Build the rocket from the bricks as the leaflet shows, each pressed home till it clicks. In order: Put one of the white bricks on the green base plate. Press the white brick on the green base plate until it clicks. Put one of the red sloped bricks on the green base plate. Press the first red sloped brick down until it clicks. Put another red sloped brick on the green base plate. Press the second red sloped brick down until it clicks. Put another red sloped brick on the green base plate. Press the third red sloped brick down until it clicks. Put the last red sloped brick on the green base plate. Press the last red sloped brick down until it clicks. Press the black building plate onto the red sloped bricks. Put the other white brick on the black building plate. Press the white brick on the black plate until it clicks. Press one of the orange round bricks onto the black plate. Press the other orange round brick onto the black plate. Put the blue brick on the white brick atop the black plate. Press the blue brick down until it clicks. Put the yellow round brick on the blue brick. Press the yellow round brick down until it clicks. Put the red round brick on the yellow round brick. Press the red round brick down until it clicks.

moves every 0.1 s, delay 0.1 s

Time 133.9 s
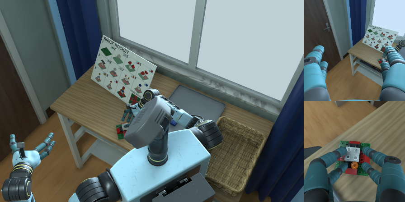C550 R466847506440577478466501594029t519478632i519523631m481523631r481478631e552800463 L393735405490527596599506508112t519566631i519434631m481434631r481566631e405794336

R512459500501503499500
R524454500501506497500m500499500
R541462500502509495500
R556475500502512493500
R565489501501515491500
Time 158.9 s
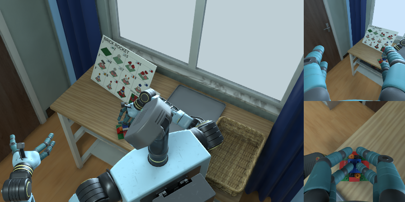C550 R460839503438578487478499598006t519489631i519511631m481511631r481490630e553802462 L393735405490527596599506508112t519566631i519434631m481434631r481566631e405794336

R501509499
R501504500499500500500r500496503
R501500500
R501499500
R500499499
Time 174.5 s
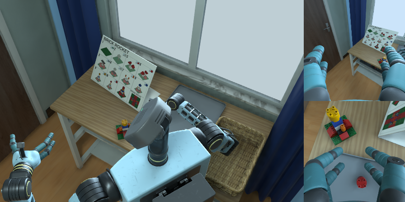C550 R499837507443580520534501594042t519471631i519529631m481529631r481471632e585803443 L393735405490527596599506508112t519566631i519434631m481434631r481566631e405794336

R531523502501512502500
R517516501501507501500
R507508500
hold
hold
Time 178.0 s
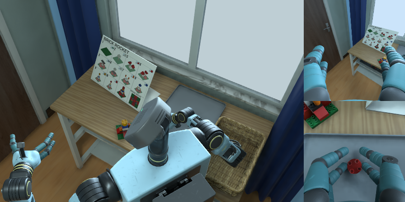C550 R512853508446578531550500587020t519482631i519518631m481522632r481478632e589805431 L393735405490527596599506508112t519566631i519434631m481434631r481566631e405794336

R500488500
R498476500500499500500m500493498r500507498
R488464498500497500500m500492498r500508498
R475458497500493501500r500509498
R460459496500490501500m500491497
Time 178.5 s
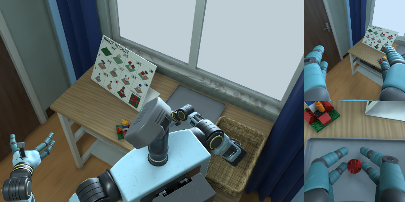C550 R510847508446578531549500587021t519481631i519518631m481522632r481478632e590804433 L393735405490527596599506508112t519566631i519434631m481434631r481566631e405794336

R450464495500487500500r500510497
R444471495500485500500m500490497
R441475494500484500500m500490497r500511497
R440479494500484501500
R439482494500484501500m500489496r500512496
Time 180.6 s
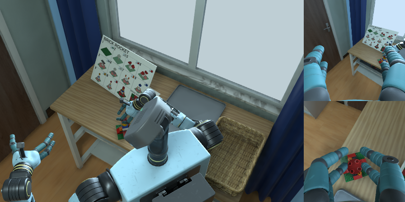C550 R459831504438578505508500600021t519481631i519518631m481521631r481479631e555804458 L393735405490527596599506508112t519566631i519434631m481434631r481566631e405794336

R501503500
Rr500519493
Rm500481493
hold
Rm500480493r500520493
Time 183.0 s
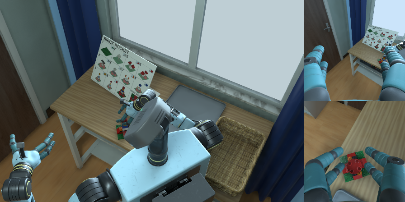C550 R460832504438578505508500600040t519471631i519528631m481529631r481471631e555805458 L393735405490527596599506508112t519566631i519434631m481434631r481566631e405794336

R502481499500496500500t500512500i500488500m500488500r500512500
R502481499500492500500t500512500i500488500m500488500r500513500
R501490499500489500500t500512500i500488500m500487500r500513500
R501498499500487500500t500503499i500494498m500494498r500506498
R501501500500486500500t500511496i500483493m500483493r500517493
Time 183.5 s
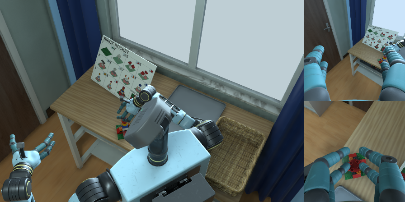C550 R460827503438578499498500600013t519486631i519515631m481516631r481485631e555803460 L393735405490527596599506508112t519566631i519434631m481434631r481566631e405794336

R502501499500487501500t500503499i500495498m500494498r500506498
R502501499500489501500t500511496i500485493m500484493r500516493
R501501499500492500500t500498502i500505503m500504503r500496503
R501501499500494500500t500503499i500495499m500494498r500506498
Rt500495502i500507504m500506503r500494503
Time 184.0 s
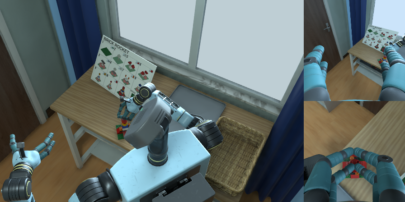C550 R460828503439578488481500598000t519491629i519506628m481507629r481493629e553801463 L393735405490527596599506508112t519566631i519434631m481434631r481566631e405794336

R501500499500498500500t500503499i500496499m500495498r500505498
R501502500t500497502i500505502m500504502r500496502
R501505500t500502500i500496499m500496499r500504499
R501507500t500498502i500504502m500504502r500496502
R502508499
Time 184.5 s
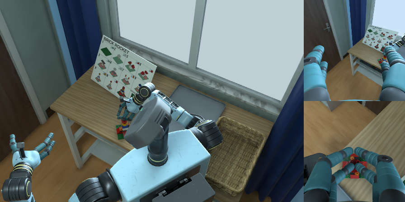C550 R460828503439578487479500598000t519491630i519507629m481508629r481493630e552800463 L393735405490527596599506508112t519566631i519434631m481434631r481566631e405794336

R501510499t500498501m500504502r500495502
R501510500m500505502
R501509500r500494503
R501508500m500506503r500493503
R501503500i500501500m500507503
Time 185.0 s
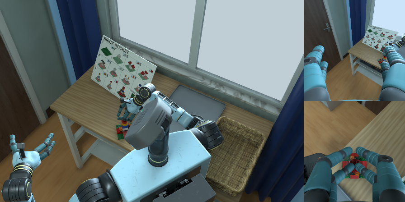C550 R460829503439578487479499598005t519489631i519510631m481508629r481493629e552800463 L393735404490527596599506508112t519566631i519434631m481434631r481566631e405794336

R501499500r500492503
R501498500m500508504r500491504
Rr500491504
Rm500505502r500493502
Rr500496501
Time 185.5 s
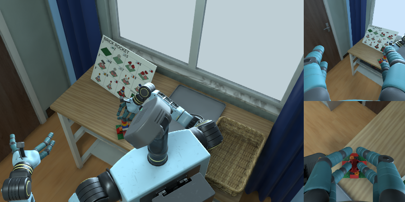C550 R460829503439578487479500598006t519489631i519511631m481514633r481486633e552800463 L393735405490527596599506508112t519566631i519434631m481434631r481566631e405794336

Rm500498499r500498500
Rm500496498r500504499
R501501500r500505498
R501503499m500496498r500505498
R501503499m500498499
Rm500498499r500504498
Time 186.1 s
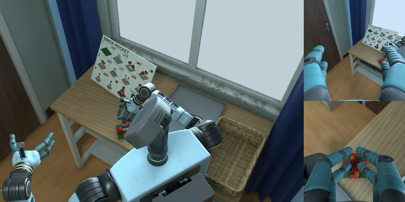C550 R460829503439578487479500598006t519489631i519511631m481513631r481486632e552801463 L393735405490527596599506508112t519566631i519434631m481434631r481566631e405794336

Rr500504499
Rm500498500r500505499
Rm500497500
R501501500r500506498
R501496500
R500490500r500507497
R500490500m500497499r500507497
Rm500499500r500501500
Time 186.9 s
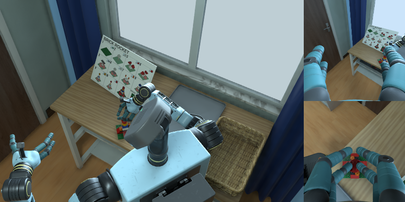C550 R460828503439578487479500598006t519489631i519511631m481511631r481490631e552800463 L393735405490527596599506508112t519566631i519434631m481434631r481566631e405794336

R501499498500501500500m500501500r500498501
R501501499r500497501
R501502499
hold
R501501499
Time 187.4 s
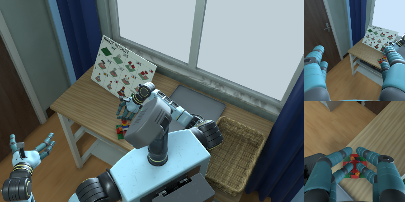C550 R460827503439578487480500598006t519489631i519511631m481511631r481490631e552800463 L393735405490527596599506508112t519566631i519434631m481434631r481566631e405794336

hold
R501501499
R501501500
R502503500
R502505500
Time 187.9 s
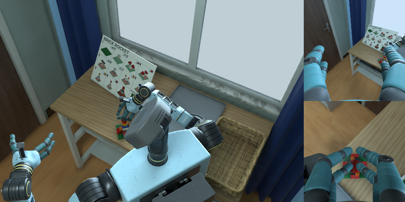C550 R460828503439578487480500598006t519489631i519511631m481511631r481489631e552800463 L393735405490527596599506508112t519566631i519434631m481434631r481566631e405794336

R502507499
R501507499
R501507499
R501509499
Rr500500501
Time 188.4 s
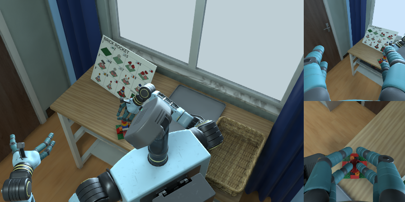C550 R460829503439578488480499598006t519489631i519511631m481512631r481489631e552801463 L393735405490527596599506508112t519566631i519434631m481434631r481566631e405794336

R501508500
R501503500
R501499500r500499501
R501498500m500498501
Rr500499501
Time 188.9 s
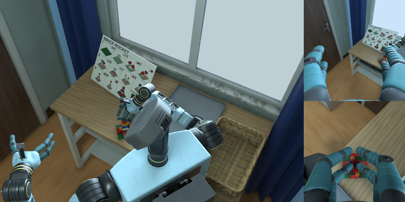C550 R460829503439578488480500598006t519489631i519511631m481512631r481490631e552801463 L393735405490527596599506508112t519566631i519434631m481434631r481566631e405794336

R501498499
hold
hold
R501490499t500495499i500505500m500505499r500495499
R501480499t500483500i500517500m500519499r500483499
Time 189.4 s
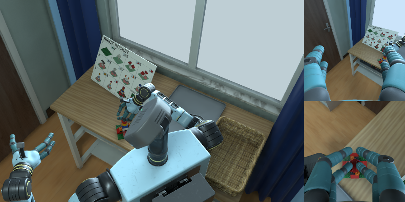C550 R460829503439578487480500598006t519489631i519511631m481511632r481488632e552801463 L393735405490527596599506508112t519566631i519434631m481434631r481566631e405794336

R505468496t500474500i500528500m500530499r500472499
R511463490t500469500i500532500m500533500r500468500
R520467482
R527474475
R527484475
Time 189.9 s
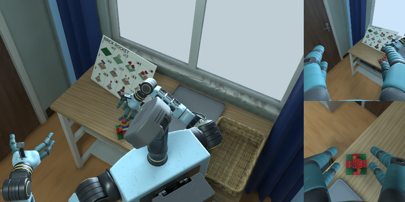C550 R463817500439578488480499598069t519457631i519542632m481543632r481458632e555799464 L393735405490527596599506508112t519566631i519434631m481434631r481566631e405794336

R522490480t500498500
R513496488
R507498494
hold
hold
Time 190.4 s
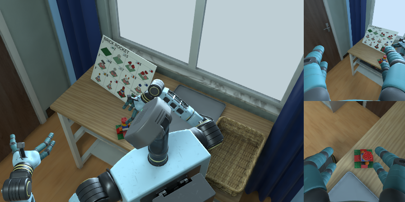C550 R471813493439578488480500598079t519452631i519547631m481548631r481452631e563801462 L393735405490527596599506508112t519566631i519434631m481434631r481566631e405794336

R501500499
hold
hold
hold
hold
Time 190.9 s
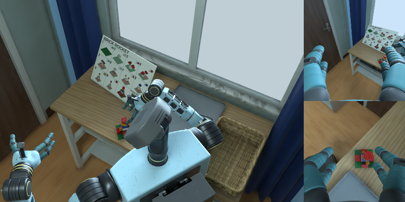C550 R471813492439578487480500598079t519452631i519547631m481548631r481452631e563801462 L393735405490527596599506508112t519566631i519434631m481434631r481566631e405794336

hold
hold
hold
hold
hold
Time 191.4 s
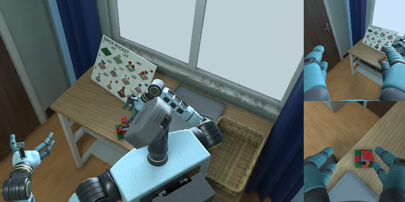C550 R471813493439578487480500598079t519452631i519547631m481548631r481452631e563801462 L393735405490527596599506508112t519566631i519434631m481434631r481566631e405794336

done
